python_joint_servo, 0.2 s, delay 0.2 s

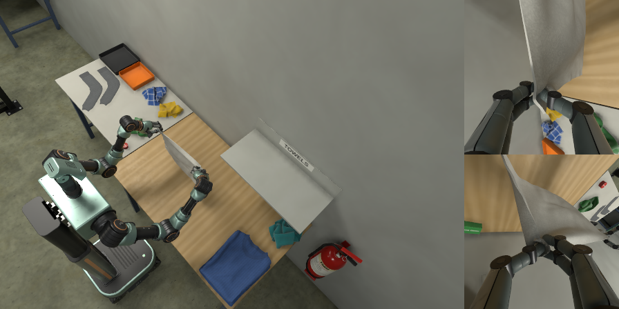R joints 37 16 98 54 -99 -96, 626 -182 322, 41 60 -69, -54 77 35, 0, tips 0 -3 141, 12 9 146, -12 6 144. L joints 31 -4 114 7 -101 -10, 628 182 324, 68 -17 -71, -69 17 -71, 0, tips 0 3 141, 12 -5 144, -12 -7 144. Torso joints 761. Base. Camera 61 -795 1944, 41 30 -86, 71 -69 10
right.servo_j([0.652, 0.275, 1.702, 0.934, -1.735, -1.683])
right.gripper.move(0.000)
right.move_thumb(0.000, -0.003, 0.141)
right.move_index(0.012, 0.009, 0.146)
right.move_middle(-0.012, 0.006, 0.144)
left.servo_j([0.533, -0.065, 1.998, 0.115, -1.761, -0.172])
left.gripper.move(0.000)
left.move_thumb(0.000, 0.003, 0.141)
left.move_index(0.012, -0.005, 0.144)
left.move_middle(-0.012, -0.007, 0.144)
torso.move(0.761)
base.move(0.000, 0.000, 0.000)

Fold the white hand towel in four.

right.servo_j([0.658, 0.266, 1.707, 0.903, -1.759, -1.813])
right.move_thumb(0.000, 0.018, 0.127)
right.move_index(0.012, -0.016, 0.133)
right.move_middle(-0.012, -0.013, 0.134)
left.servo_j([0.533, -0.053, 1.994, 0.134, -1.759, -0.174])
left.move_thumb(0.000, -0.017, 0.127)
left.move_index(0.012, 0.014, 0.133)
left.move_middle(-0.012, 0.014, 0.133)
